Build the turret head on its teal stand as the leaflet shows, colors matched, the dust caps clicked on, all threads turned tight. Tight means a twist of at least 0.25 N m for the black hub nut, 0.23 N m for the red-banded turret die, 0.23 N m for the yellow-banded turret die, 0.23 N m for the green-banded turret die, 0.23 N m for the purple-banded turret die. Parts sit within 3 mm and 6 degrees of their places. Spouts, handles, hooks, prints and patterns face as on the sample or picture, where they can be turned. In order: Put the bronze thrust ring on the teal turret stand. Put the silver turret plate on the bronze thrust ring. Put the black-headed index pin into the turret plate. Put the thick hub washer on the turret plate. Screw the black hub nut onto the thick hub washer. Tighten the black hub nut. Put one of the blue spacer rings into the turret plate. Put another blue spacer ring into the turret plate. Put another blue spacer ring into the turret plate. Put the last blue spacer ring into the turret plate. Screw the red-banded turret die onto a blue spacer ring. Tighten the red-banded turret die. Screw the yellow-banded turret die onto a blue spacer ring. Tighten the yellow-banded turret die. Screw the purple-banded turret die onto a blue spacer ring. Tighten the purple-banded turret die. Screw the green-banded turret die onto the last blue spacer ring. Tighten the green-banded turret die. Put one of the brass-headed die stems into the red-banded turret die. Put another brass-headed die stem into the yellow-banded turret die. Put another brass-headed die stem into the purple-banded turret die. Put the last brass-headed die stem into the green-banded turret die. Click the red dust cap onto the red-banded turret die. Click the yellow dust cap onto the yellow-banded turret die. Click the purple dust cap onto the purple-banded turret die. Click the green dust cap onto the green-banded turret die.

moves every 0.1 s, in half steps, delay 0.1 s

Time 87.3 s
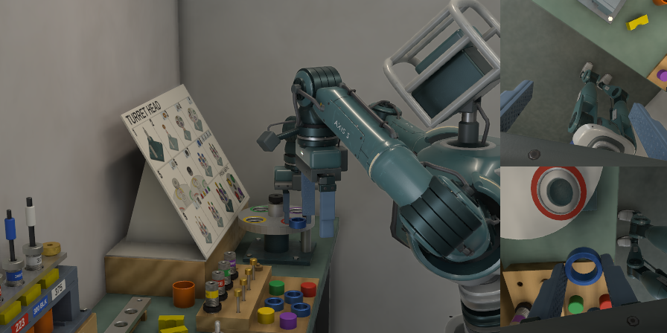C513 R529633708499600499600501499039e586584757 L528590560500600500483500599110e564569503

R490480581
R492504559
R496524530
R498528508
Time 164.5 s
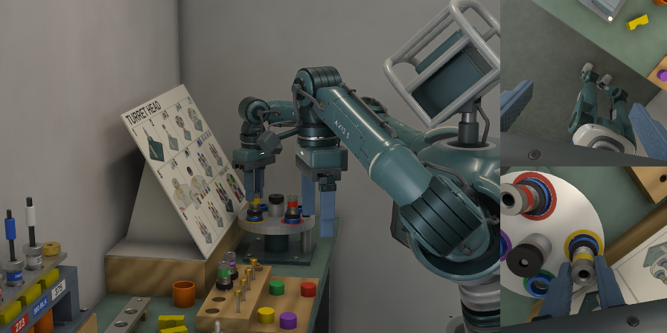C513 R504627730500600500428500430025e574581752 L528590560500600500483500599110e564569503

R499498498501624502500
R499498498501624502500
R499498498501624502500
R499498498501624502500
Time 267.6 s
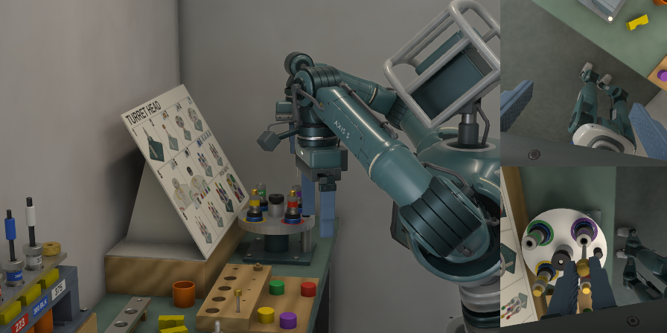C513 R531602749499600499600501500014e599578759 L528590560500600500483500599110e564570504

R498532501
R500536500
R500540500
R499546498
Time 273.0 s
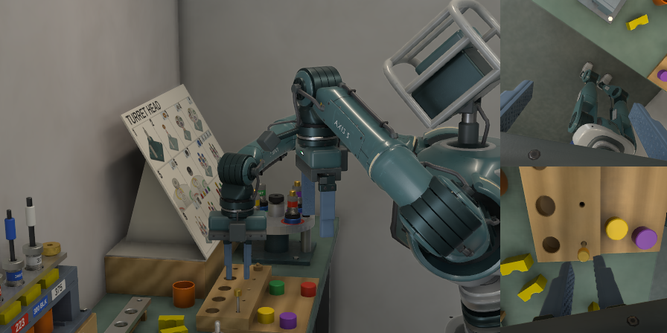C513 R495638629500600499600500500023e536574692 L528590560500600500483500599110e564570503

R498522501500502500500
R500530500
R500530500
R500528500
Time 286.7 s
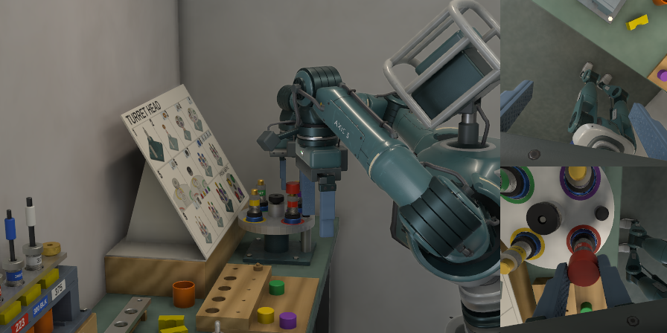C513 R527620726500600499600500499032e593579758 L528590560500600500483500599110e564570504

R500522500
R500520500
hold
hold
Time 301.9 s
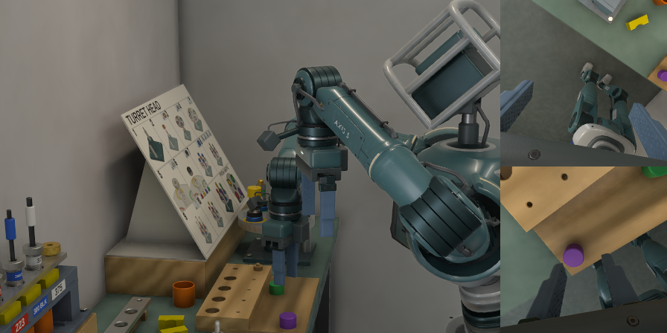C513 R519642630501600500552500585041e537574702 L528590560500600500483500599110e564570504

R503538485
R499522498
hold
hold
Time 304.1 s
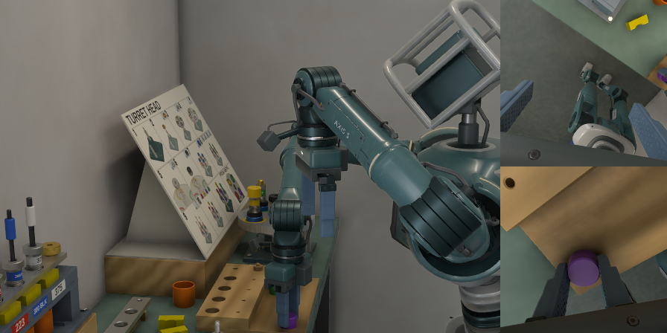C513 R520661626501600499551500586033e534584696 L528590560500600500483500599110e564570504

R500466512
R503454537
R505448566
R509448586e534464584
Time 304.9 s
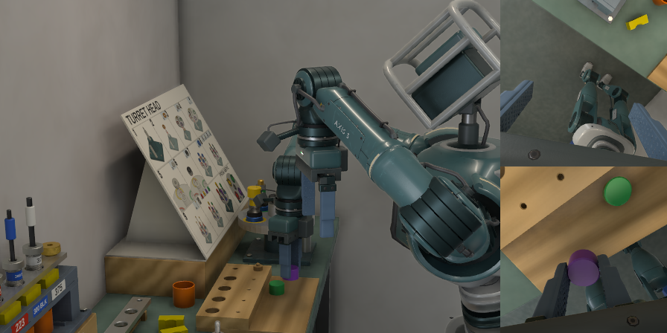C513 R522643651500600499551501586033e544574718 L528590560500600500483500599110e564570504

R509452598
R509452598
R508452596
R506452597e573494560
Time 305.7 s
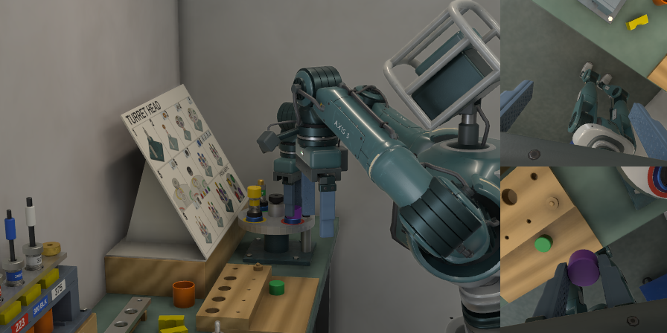C513 R526622692500600499551501586033e572572748 L528590560500600500483500599110e564570504

R506456597
R507458599e559508527
R508462601
R509466605
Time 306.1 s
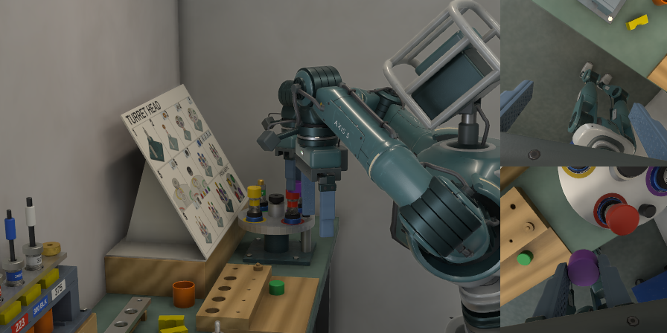C513 R528613713501600499552501586033e585575755 L528589560500600500483500599110e564570504

R509472605
R509472605
R509474603
R509488594
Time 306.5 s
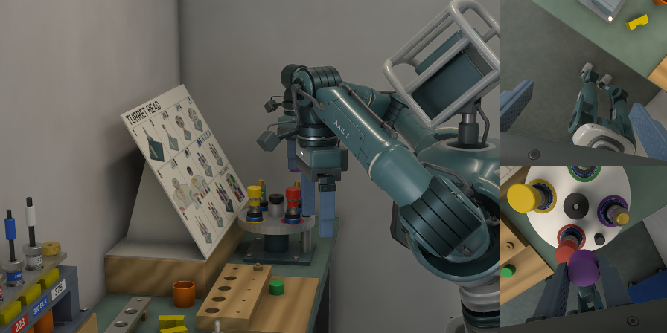C513 R530607735501600499552501586033e594579758 L528590560500600500483500599110e564570503

R507504581
R502522549
R499530519
R499522503e510502501
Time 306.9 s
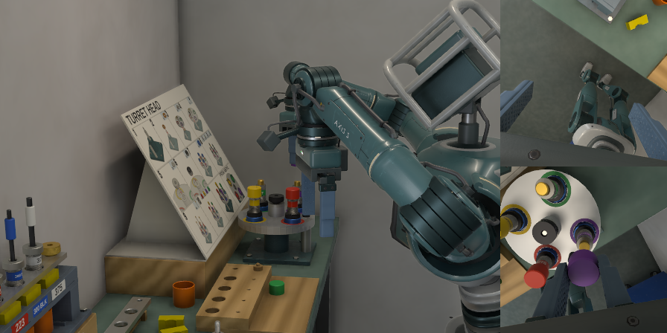C513 R531609748501600499552501586033e599582760 L528590560500600500483500599110e564570503

R500510500
hold
hold
R500518500
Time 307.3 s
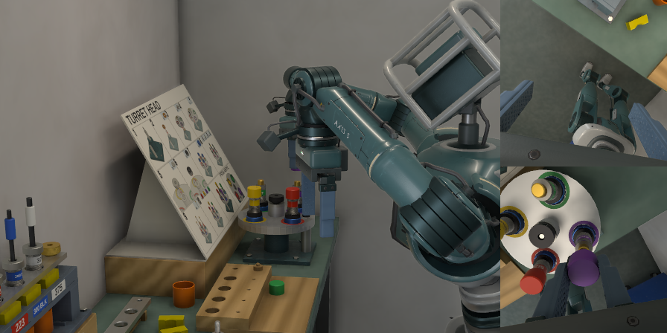C513 R531611749501600499552500586033e600582760 L528590560500600500483500599110e564570504

R502538499
R502548499
R500544500
R500538500
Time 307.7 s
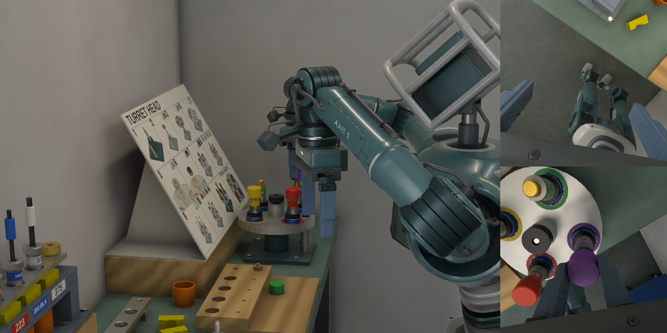C513 R531618748501600499552500586033e601584761 L528590560500600500483500599110e564570504

R500528500
R500522500
R500526500
R500528500
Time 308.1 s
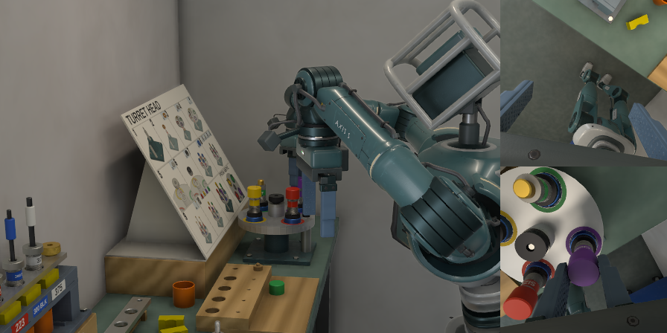C513 R531623749500600501552500585033e602586761 L529590560500600500483500599110e564570504

hold
hold
R501514497
R501508497
R501504497
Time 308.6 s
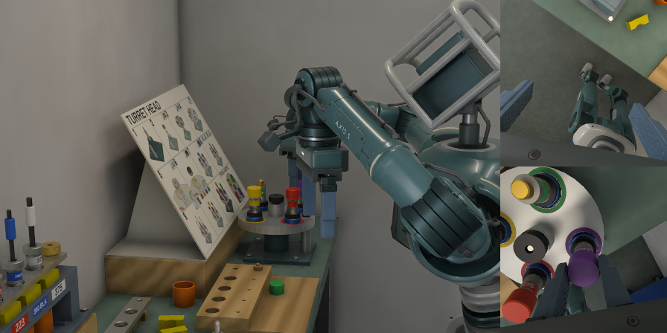C513 R531623749500600500552500585033e602587761 L529590560500600500483500599110e564570504

R501498497
hold
hold
R501496497
hold
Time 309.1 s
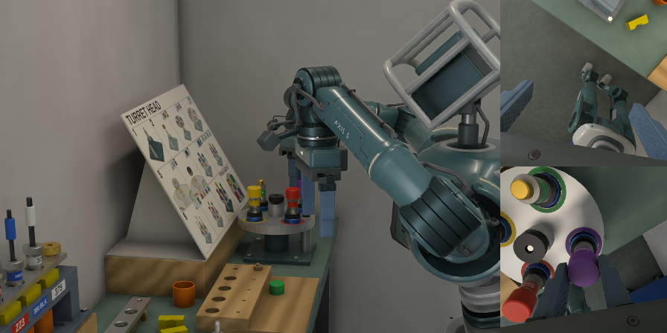C513 R531623749500600499552501585033e602587761 L528589560500600500483500599110e564570504

hold
hold
hold
R500500500500500500500
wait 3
R500500500502500499510
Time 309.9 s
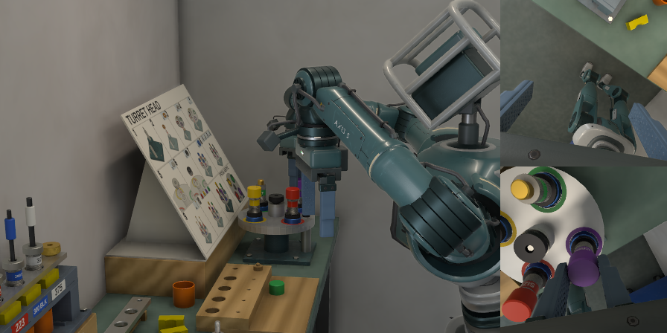C513 R531623749500600499552501586033e603587761 L528590560500600500483500599110e564570504

R500500500502500499509
hold
hold
R502492499
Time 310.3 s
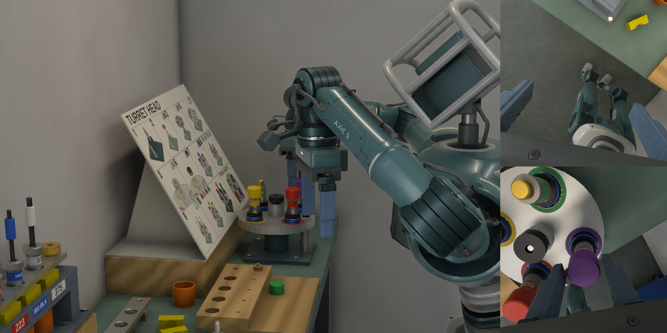C513 R531623749500600499552500586043e602587761 L528590560500600500483500599110e564570504

R501474497
R499462489
R493460467
R489468440
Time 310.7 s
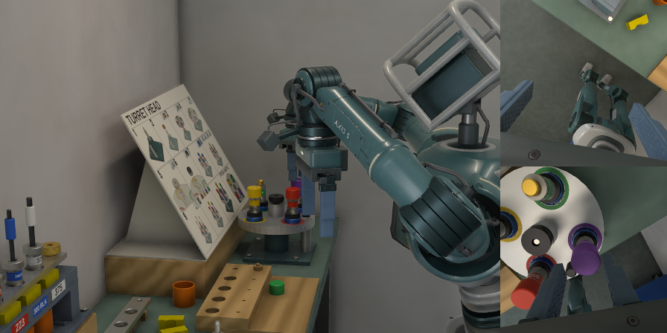C513 R531617747500600500552500585042e601585761 L528590560500600500483500599110e564570504

R483484416
R481498401
R481504396e452474483
R481506396e450470480
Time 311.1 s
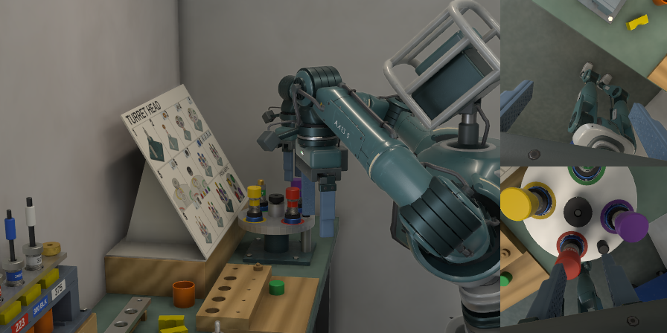C513 R528615729501600500552500586042e594581759 L528590560500600500483500599110e564570504

R480510399e446474477
R481522401e445480476
R481534405e444486474
R483544409e443492472
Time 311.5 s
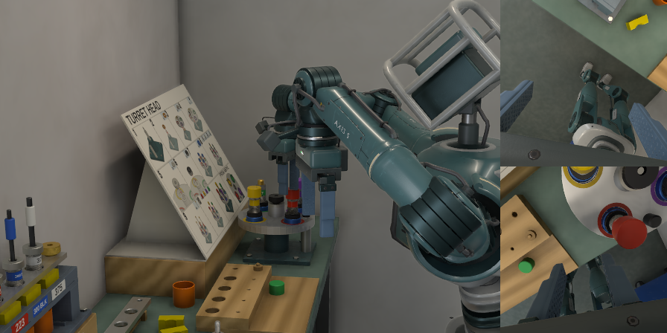C513 R523618708501600500552500586042e583576754 L528590560500600500483500599110e564570504

R482552411e438498468
R483556413e439500465
R484558415e440502463
R484558415
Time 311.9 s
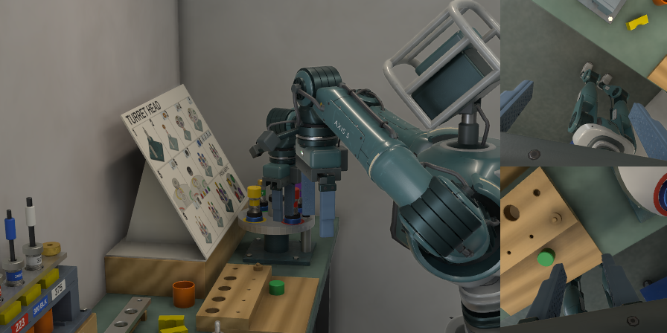C513 R520629690501600500552499585042e570575747 L528590560500600500483500599110e564570504

R483556416
R484558422
R488560438498498501500
R493558458
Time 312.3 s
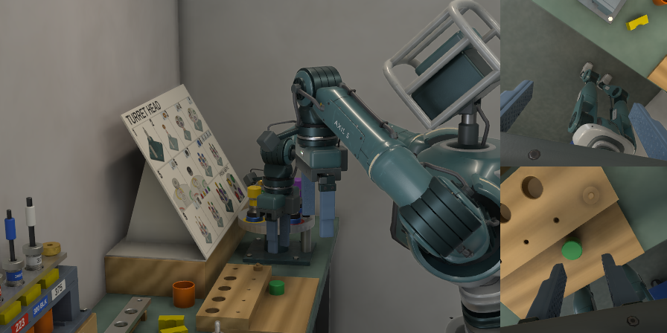C513 R516641673501600500552499586042e556577737 L528590560500600500483500599110e564570504

R496548481
R499534494
R499516498
R500504500
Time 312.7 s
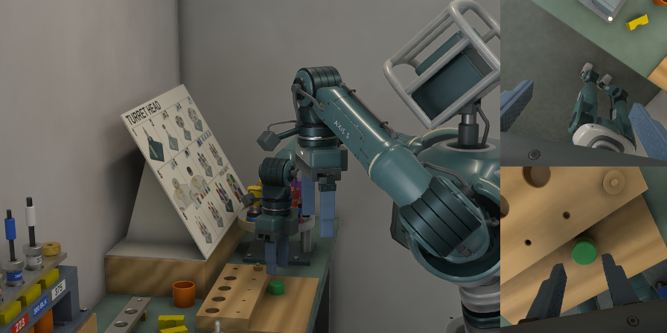C513 R516650669500600500551500586042e551581733 L528590560500600500483500599110e564570504

hold
hold
R501514502e500500500
R499528503e497506499
R499536503500502500500
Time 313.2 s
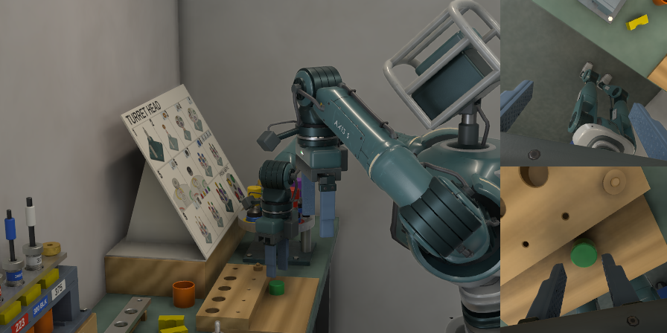C513 R516652669500600500551500586042e551582733 L528590560500600500483500599110e564570504

R499538503
R500534500
R500528500
R500516500
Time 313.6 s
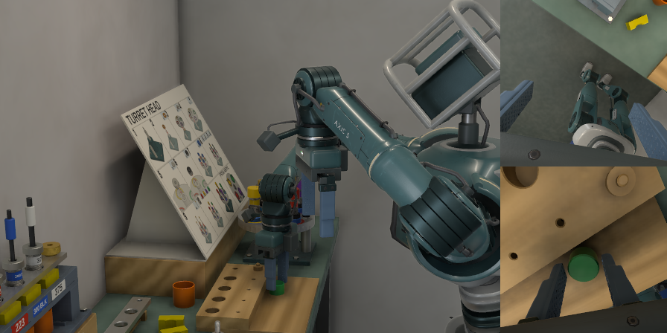C513 R515659669500600500552500585042e550585733 L528590560500600500483500599110e564570504

hold
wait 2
R500500500500500500483
hold
hold
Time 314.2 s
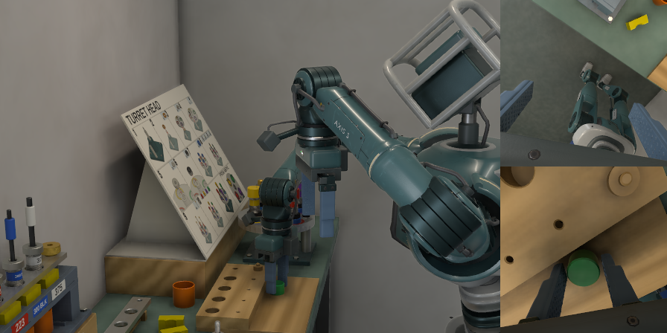C513 R515661669500600500552500585036e550586733 L528590560500600500483500599110e564570504

hold
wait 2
R500490500
R500472500
R498448508
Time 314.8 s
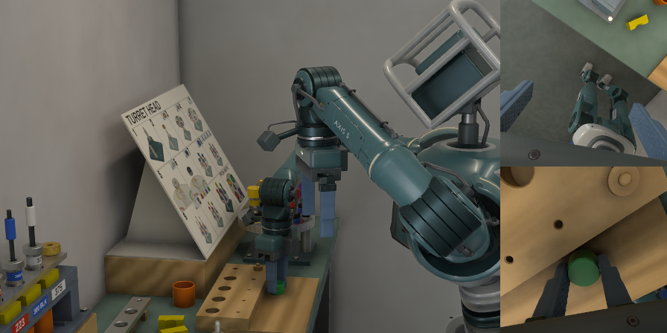C513 R516660669501600500552500585033e550586733 L528590560500600500483500599110e564570504

R498426524
R496416546
R495424569
R492430585e554478543
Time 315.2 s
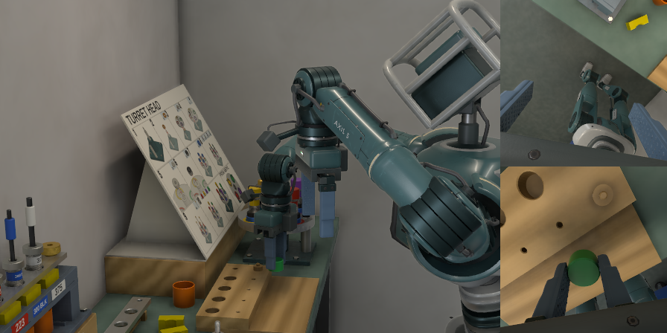C513 R515646674500600499552500585033e555580737 L528590560500600500483500599110e564570504

R490434588e554478539
R490434588
R492434587
R491432590
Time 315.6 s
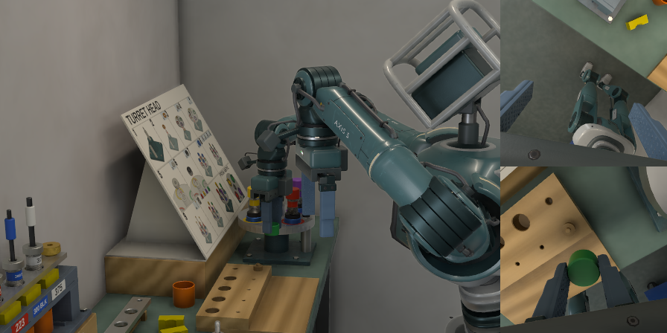C513 R513632692500600499552501585033e566576745 L528590560500600500483500599110e564570504

R493434589
R492438592
R491442594
R490450600e528488509
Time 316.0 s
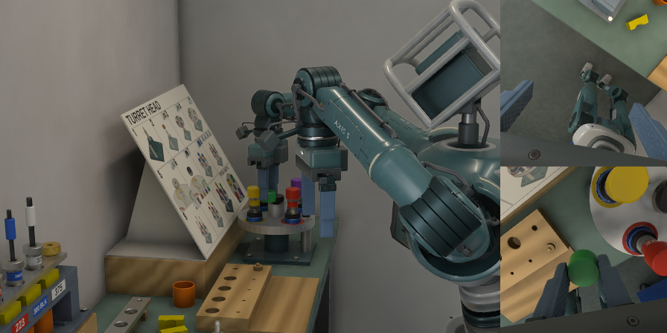C513 R512618711500600499552501586033e574575750 L528590560500600500483500599110e564570504

R489460603
R489466607
R490470609
R490480602
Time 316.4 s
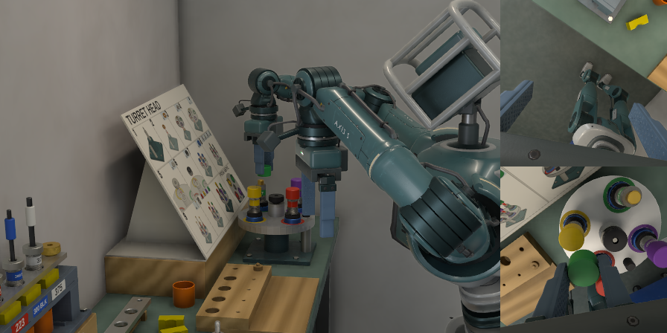C513 R510609733501600499552501586033e579574752 L528590560500600500483500599110e564570504

R493492593
R494512567
R495528535
R497530511
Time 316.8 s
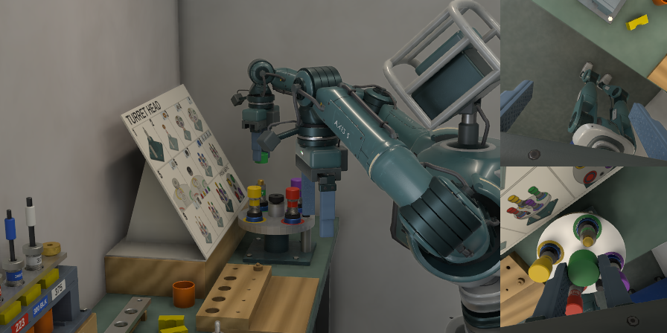C513 R508607751501600498552501586033e579575752 L528590560500600500483500599110e564570504

hold
R500504500
hold
hold
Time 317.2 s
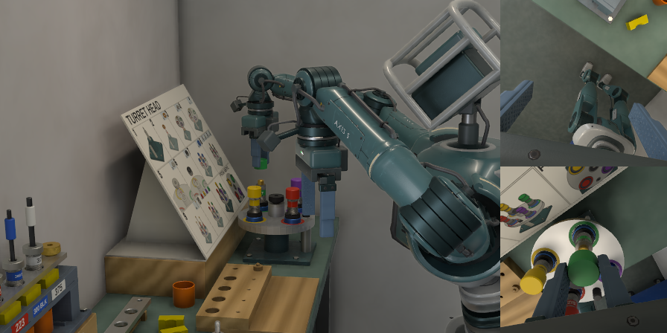C513 R508611753500600499552501586033e580576753 L528590560500600500483500599110e564570504

R500514500
R502528499
R502540499
R501544497
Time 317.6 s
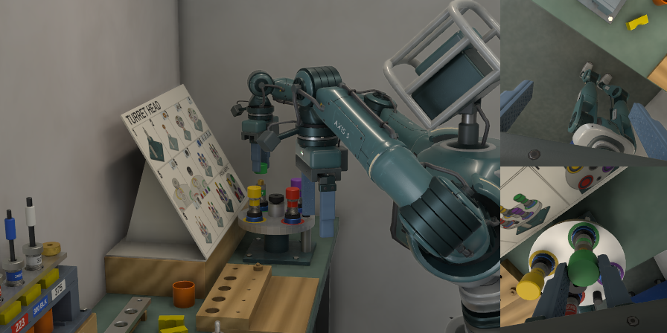C513 R508615753500600499552501585033e580578754 L528590560500600500483500599110e564570504

R500538500
R500528500
R500520500
R500520500
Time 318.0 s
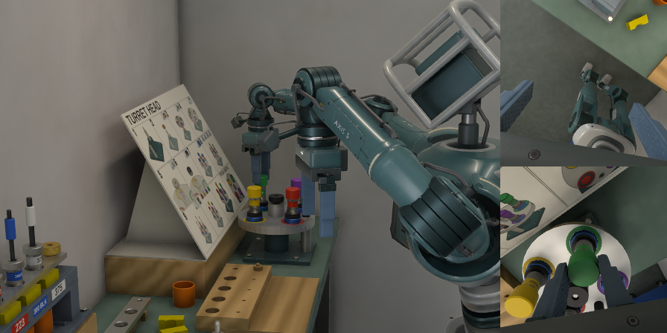C513 R508622753500600499552501585033e581581755 L528590560500600500483500599110e564570504

R500520500e503500501
R501522497
hold
hold
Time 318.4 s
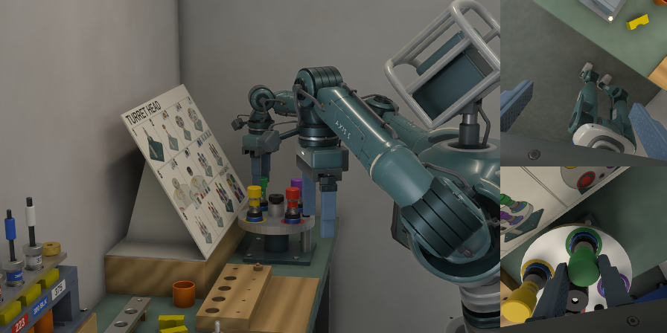C513 R508623753499600500552501585033e582580755 L529590560500600500483500599110e564570504

R502518499
R502512499
R502506499
R501502497
R501500497
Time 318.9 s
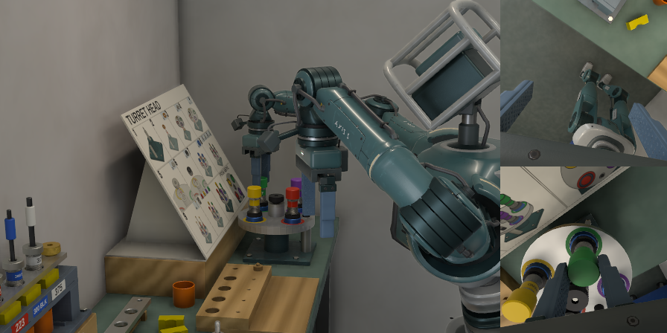C513 R508623753500600499552501585033e582581755 L528590560500600500483500599110e564570504

hold
hold
hold
hold
R501498497
hold
hold
R501496497
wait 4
R501496497502500499510
R501496497502500499509
hold
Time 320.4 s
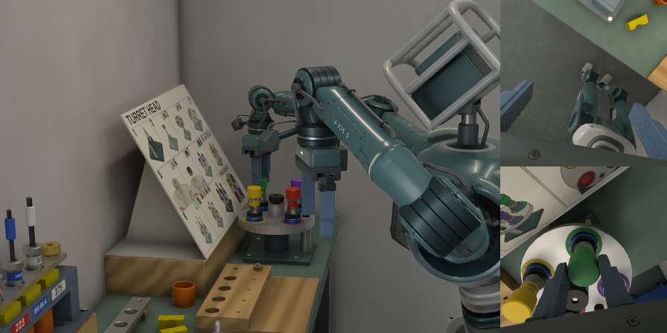C513 R508623753500600499552501585036e582580755 L528589560500600500483500599110e564570504

hold
R499492503
R501476502
R509454504
